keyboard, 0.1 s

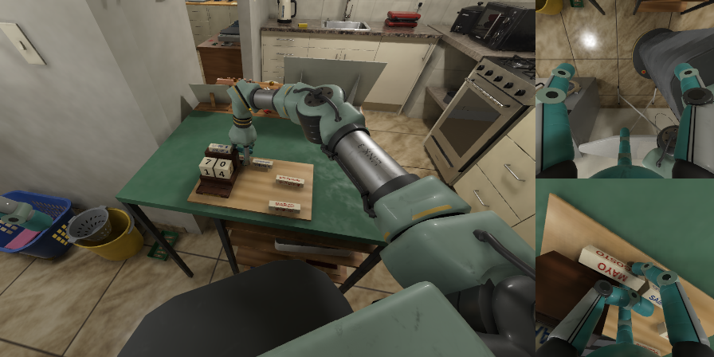R -93 496 570, -9 100 1, 98 9 -15, 31, tips 0 29 102, 18 10 150, -19 11 150. L -325 186 85, 0 100 0, 94 0 33, 142, tips 0 82 147, 71 -41 147, -71 -41 147. Base. Head -19 47. Camera 528, 0 73 68, 100 0 0

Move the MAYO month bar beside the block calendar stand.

R> x17 index -2 -1 -1 middle 2 -1 0
